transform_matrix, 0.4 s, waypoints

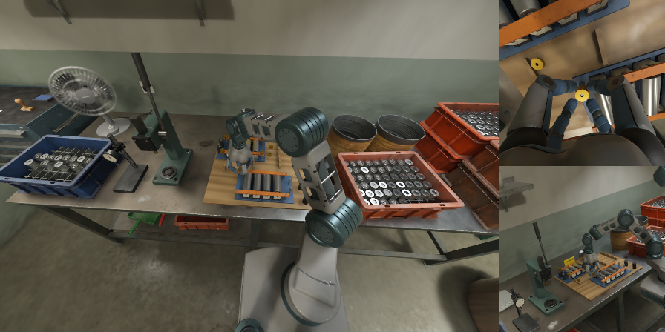R 528 253 900, 0 0 -100, -90 -44 0, 31, tips 0 -25 157, 25 0 157, 0 25 157, -25 0 157. Base. Head 4 50. Camera 16 169 1543, 64 5 -77, 8 -100 0
matrix: 0.437 -0.900 0.001 0.528 -0.900 -0.437 0.001 0.253 -0.001 -0.002 -1.000 0.900; gripper: 0.031; thumb: 0.000 -0.025 0.157; index: 0.025 0.000 0.157; middle: 0.000 0.025 0.157; ring: -0.025 0.000 0.157
base: 0.000 0.000 0.000
head: 0.078 0.880

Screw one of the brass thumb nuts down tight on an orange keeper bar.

matrix: 0.298 -0.955 0.001 0.528 -0.955 -0.298 0.002 0.253 -0.001 -0.001 -1.000 0.900; gripper: 0.024; thumb: 0.000 -0.021 0.157; index: 0.020 0.000 0.157; middle: 0.000 0.022 0.157; ring: -0.019 0.000 0.157
